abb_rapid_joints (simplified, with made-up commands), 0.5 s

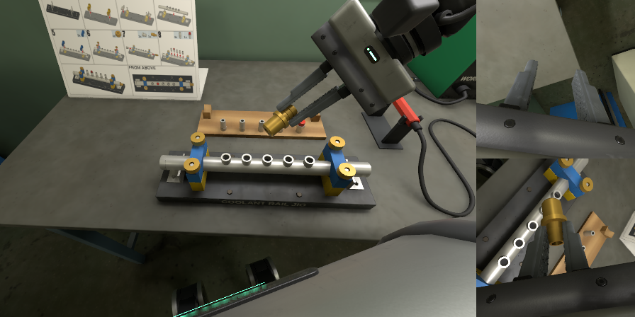R joints 88 84 -64 141 -63 66 -71, 300 -163 200, 21 60 -77, 71 45 54, 17. L joints 114 73 -86 116 -77 109 -101, 361 331 218, 8 6 -99, -57 82 0, 41. Torso joints 322. Base. Head -17 54. Camera 110 -22 386, 57 -18 -80, -30 -95 0
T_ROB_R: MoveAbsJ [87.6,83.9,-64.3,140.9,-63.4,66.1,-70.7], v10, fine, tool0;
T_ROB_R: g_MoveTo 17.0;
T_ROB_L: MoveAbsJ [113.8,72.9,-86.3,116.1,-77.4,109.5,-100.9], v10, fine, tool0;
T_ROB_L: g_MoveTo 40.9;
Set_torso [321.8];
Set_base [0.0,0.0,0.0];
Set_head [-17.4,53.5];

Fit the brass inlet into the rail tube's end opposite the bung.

T_ROB_R: MoveAbsJ [86.4,118.5,-72.0,131.3,-38.4,75.1,-83.1], v300, fine, tool0;
T_ROB_R: g_MoveTo 0.0;
T_ROB_L: MoveAbsJ [113.8,72.9,-86.3,116.1,-77.4,109.5,-100.8], v10, fine, tool0;
Set_head [-17.5,53.5];
